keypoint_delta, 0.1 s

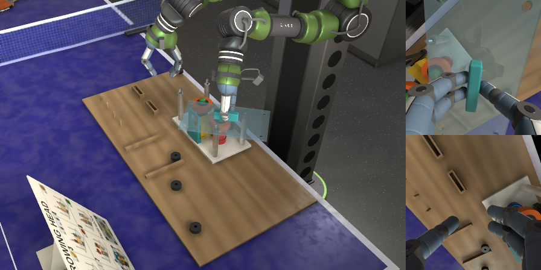R -105 721 1105, 0 100 0, 99 0 11, 36, tips 0 -27 146, 12 26 146, -12 26 146. L 77 710 893, 1 100 0, -18 0 -98, 8, tips 0 13 144, 12 -12 147, -12 -12 146. Base. Camera 901, 1 66 75, 100 -2 0

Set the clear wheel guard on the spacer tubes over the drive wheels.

R500500500505500500496500499t500500500i500500500m500500500 L491496533496499511501499492t500471483i500527485m500525487
